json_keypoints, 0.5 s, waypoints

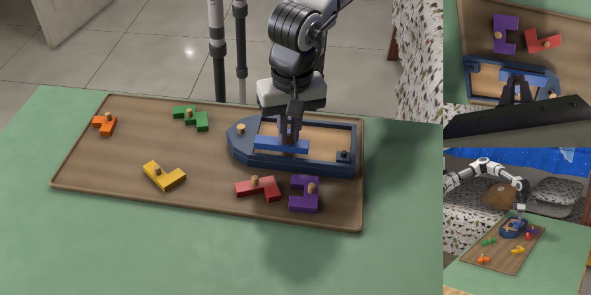R 720 172 83, 1 0 -100, 43 -90 0, 12. Camera 1328 254 654, -67 -24 -70, -28 96 -6
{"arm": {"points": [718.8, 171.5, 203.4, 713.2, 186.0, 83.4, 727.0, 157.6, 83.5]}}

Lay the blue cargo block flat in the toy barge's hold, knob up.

{"arm": {"points": [717.9, 170.3, 190.5, 713.4, 182.8, 70.5, 725.1, 158.5, 70.6]}}
